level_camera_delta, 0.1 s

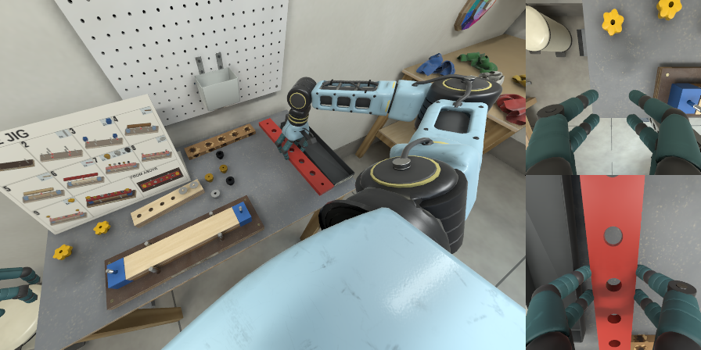R 106 510 464, 0 100 0, -86 0 -50, 50, tips 19 -33 130, 19 34 131, -19 34 131, -19 -32 131. L -507 454 12, 0 100 0, 89 0 46, 38, tips 19 27 131, 19 -27 131, -19 -27 131, -19 27 131. Base. Camera 577, 0 82 57, 100 0 0

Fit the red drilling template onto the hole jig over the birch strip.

R464469464500480500485t500517496i500472492m500472493r500526493 L500500500500500500499t500500500i500500500m500500500r500500500 B500500500
